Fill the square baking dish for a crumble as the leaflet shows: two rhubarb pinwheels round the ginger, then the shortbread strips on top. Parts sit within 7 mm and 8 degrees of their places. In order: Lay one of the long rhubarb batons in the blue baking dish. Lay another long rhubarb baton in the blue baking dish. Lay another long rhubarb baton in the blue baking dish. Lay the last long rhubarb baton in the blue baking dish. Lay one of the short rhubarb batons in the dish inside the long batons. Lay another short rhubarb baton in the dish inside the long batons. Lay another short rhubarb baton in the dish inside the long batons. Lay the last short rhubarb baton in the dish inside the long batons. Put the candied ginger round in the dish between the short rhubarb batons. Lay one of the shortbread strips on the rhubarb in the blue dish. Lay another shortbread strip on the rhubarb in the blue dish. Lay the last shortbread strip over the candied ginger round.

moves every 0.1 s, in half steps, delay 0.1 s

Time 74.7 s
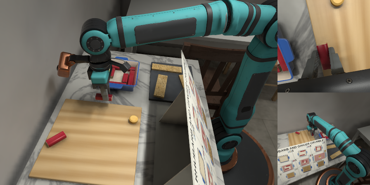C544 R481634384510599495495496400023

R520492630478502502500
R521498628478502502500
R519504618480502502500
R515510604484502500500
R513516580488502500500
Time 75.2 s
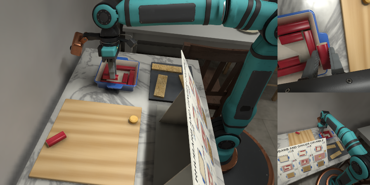C544 R485632410509597479493480402023

R509522556
R507518532496500500500
hold
hold
hold
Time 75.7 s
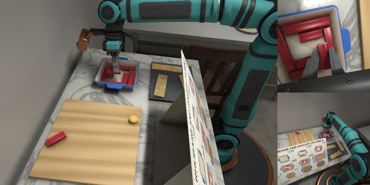C544 R487636421509596473493474404023

hold
R502512498500502500500
R502526498
R502538498
R502538500502502500500
R502536500
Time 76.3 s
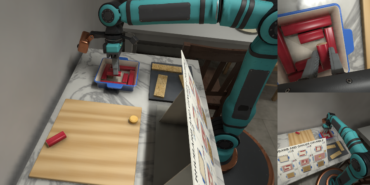C544 R487640421509596473492474404023

R502530500
R502524500
R502518500500500500510
R502510500500500500504
hold
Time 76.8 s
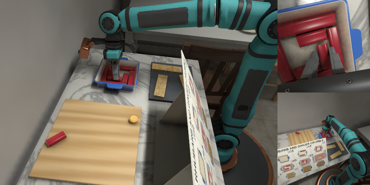C544 R487646421509596474491475404032

hold
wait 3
R502480498
R500462498500502502500
R496440490500510500500
R489430478502518500500
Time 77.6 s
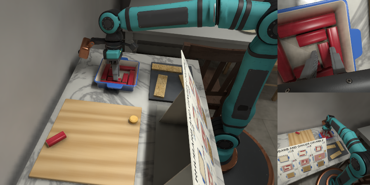C544 R487645421509596474491475404027

R478434459502530498500
R469448444504540498511
R465466436503546496500
R465480433503548495500
R464488435503550497500
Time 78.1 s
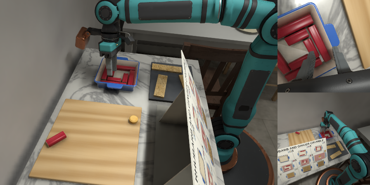C544 R482633413505597474470477408038

R466492438503550497500
R468496440503548497500
R470498441502548495500
R470498443501548495500
R471498445501548494500
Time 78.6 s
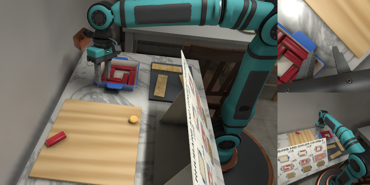C544 R475632400499597476439481423038

R472498446501548494500
R472498447500548494500
R473498447500548494500
R473498447501550496500
R474498447501550496500
